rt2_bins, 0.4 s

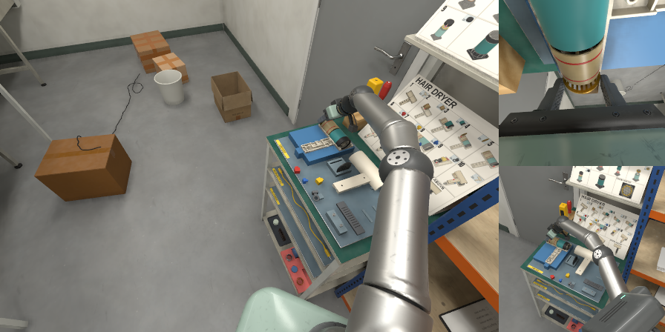R 849 166 892, 40 37 -84, -68 73 0, 58. Camera 2 179 1546, 58 24 -78, 38 -92 0

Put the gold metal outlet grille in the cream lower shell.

0 128 128 122 128 128 128 130
